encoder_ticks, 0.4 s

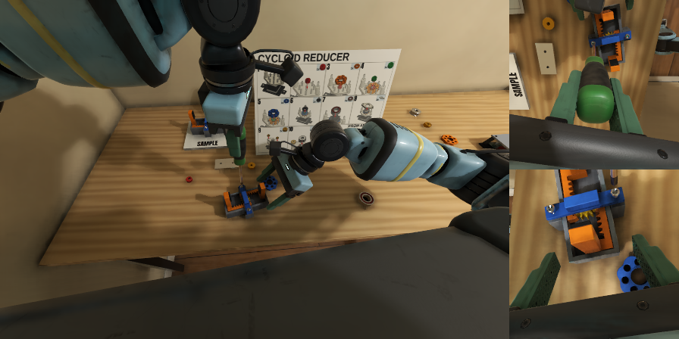R joints 90 48 -73 121 90 -62 147, 407 -79 42, -8 61 -79, 99 13 0, 80. L joints 133 11 -84 98 105 -97 161, 431 -15 220, -1 0 -100, -95 30 1, 29. Torso joints 375. Base. Camera 196 -12 466, 56 -9 -82, -16 -99 0
3068,2597,1213,3420,3069,1347,3723,80,3560,2176,1088,3159,3239,949,3875,29,375,0,0,2048

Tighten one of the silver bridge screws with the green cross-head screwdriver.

3048,2567,1197,3405,3033,1361,3728,80,3561,2176,1089,3159,3239,949,3875,0,375,0,0,2048
